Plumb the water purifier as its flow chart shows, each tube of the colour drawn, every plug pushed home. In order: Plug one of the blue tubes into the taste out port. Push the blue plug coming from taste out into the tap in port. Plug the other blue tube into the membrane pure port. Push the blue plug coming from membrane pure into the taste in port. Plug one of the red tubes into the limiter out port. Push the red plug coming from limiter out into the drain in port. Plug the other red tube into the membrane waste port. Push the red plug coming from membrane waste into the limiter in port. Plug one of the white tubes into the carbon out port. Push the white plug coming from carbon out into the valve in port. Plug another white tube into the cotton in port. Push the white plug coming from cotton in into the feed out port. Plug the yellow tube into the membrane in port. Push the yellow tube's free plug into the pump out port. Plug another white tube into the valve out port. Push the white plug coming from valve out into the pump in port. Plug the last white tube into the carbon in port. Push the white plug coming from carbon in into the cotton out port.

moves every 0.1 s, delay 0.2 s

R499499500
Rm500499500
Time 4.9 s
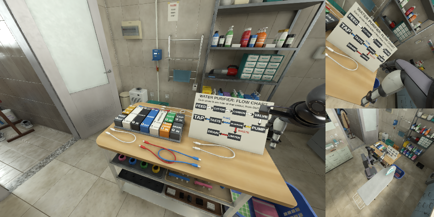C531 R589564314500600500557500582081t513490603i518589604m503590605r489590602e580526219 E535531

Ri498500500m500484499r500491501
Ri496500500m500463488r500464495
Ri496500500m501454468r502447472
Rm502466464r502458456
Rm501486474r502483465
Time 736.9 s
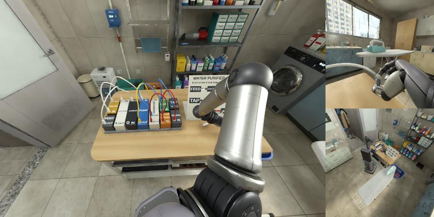C548 R596620331579558521546468417002t513528589i516548592m506538553r492536547e555538310 E472548

R541468500493484483500
R541467500493484482500
R542467500494485482500
R541467500494485482500
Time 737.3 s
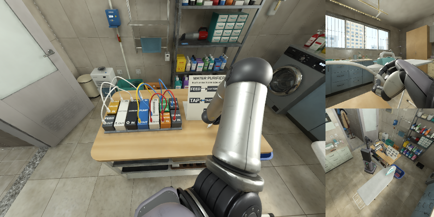C548 R609610331584543534553453429002t513528589i516548592m506538553r492536547e551535309 E472548

R541467500495486482500
R538463500496485484500t505516493i503483488
R535457499499484488500
R528447498502482493500
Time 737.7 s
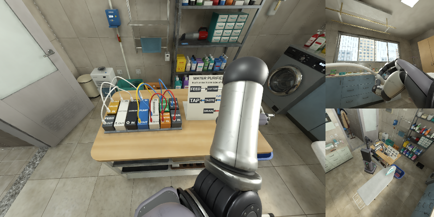C548 R623598332584528547553437443002t513528589i516548592m506538553r492536547e549535310 E472548

R522440496504480498500
R518436495505479502500
R516437494505480504500
R513448494504484504500
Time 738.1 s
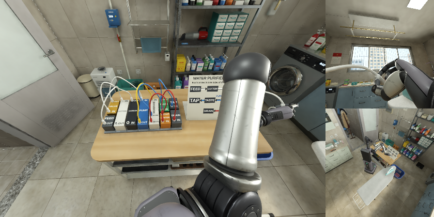C548 R634582332575519563557432454003t513528590i516548592m506538553r492536547e548530307 E472548

R509462496502488503500
R504478498
hold
hold
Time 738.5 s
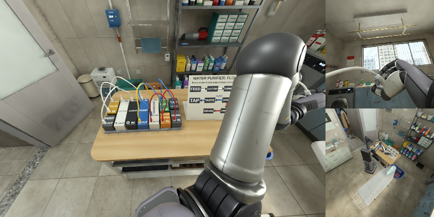C548 R639563332559519578568437464003t514528590i516547592m506538553r492536547e546520298 E472548

R499499500501500500500
hold
hold
hold
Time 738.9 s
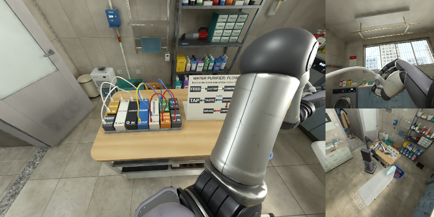C548 R639561331557519580570437465003t514528590i516548592m506538553r492536547e546519296 E472548

hold
hold
hold
hold
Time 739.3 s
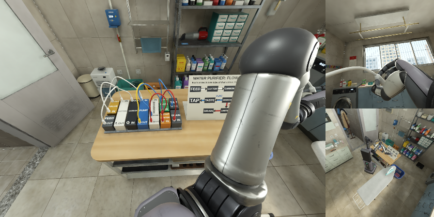C548 R639561331557519580570437465003t514528590i516548592m506538553r492536547e546519296 E472548

hold
hold
hold
hold
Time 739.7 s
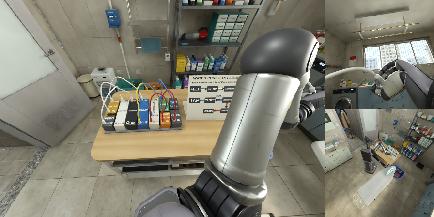C548 R639561331557519580570437465003t514528590i516548592m506538553r492536547e546519296 E472548

hold
hold
hold
hold
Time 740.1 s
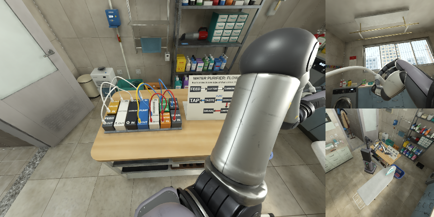C548 R639561331557519580570437465003t514528590i516548592m506538553r492536547e546519296 E472548

hold
hold
hold
hold
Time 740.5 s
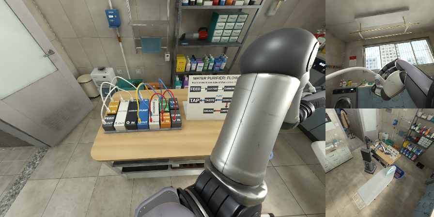C548 R639561331557519580570437465003t514528590i516548592m506538553r492536547e546519296 E472548

hold
hold
hold
hold
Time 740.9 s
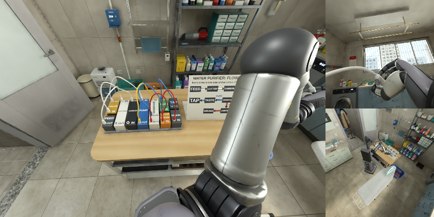C548 R639561331557519580570437465003t514528590i516548592m506538553r492536547e546519296 E472548

hold
hold
hold
Rt505517492
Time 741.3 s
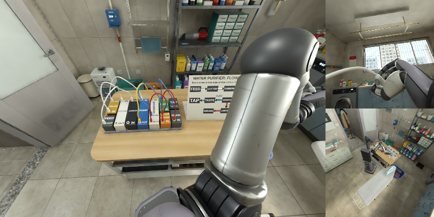C548 R639561331557519580570437465003t514528590i516548592m506538553r492536547e546519296 E472548

hold
hold
hold
hold
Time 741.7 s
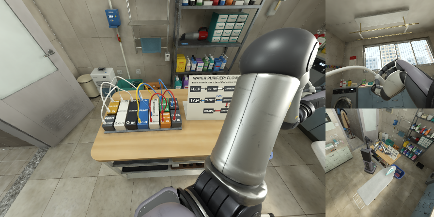C548 R639561331557519580570437465003t515528590i516548592m506538553r492536547e546519296 E472548

hold
hold
hold
hold
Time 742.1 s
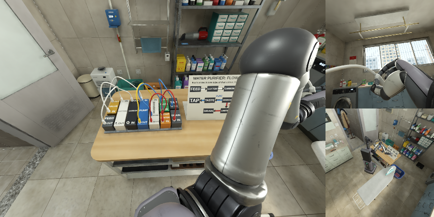C548 R639561331557519580570437465003t516528590i516548592m506538553r492536547e546519296 E472548

hold
hold
hold
hold
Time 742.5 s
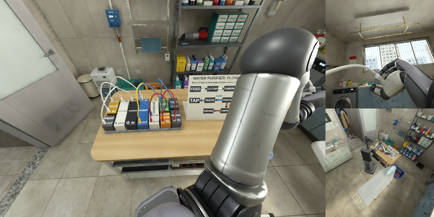C548 R639561331557519580570437465003t516528590i516548592m506538553r492536547e546519296 E472548

hold
hold
hold
hold
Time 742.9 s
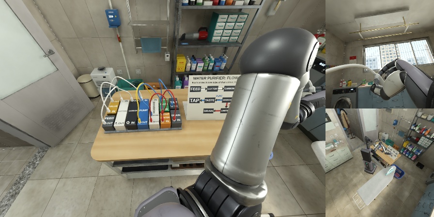C548 R639561331557519580570437465003t516528590i516548592m506538553r492536547e546519296 E472548

hold
hold
hold
hold
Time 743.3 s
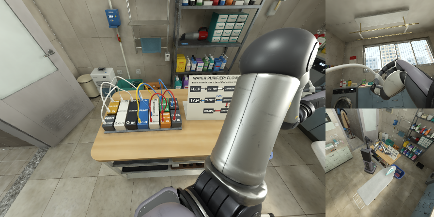C548 R639561331557519580570437465003t516528590i516548592m506538553r492536547e546519296 E472548

hold
hold
Rt502517492
hold
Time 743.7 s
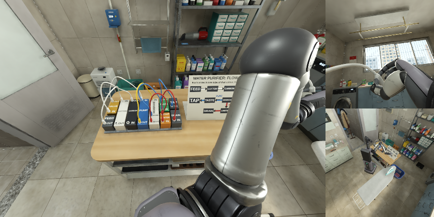C548 R639561331557519580570437465003t516528591i516548592m506538553r492536547e546519296 E472548

hold
hold
hold
hold
